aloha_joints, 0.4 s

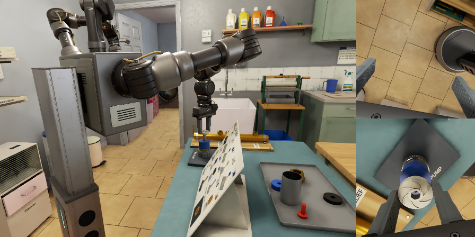R joints 107 27 -116 121 -67 5 96, 447 -190 152, 0 1 -100, -100 9 0, 45. L joints 4 136 15 115 -65 50 90, 377 434 462, 14 -14 -98, -72 -70 0, 110. Torso joints 808. Base. Camera -309 -820 490, 66 71 -27, 73 -69 -3
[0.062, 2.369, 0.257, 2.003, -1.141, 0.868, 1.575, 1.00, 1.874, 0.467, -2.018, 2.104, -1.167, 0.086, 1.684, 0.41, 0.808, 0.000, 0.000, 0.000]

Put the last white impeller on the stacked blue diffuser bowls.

[0.061, 2.370, 0.258, 2.002, -1.141, 0.868, 1.576, 1.00, 1.801, 0.451, -2.043, 2.078, -1.152, 0.005, 1.670, 0.36, 0.808, 0.000, 0.000, 0.000]
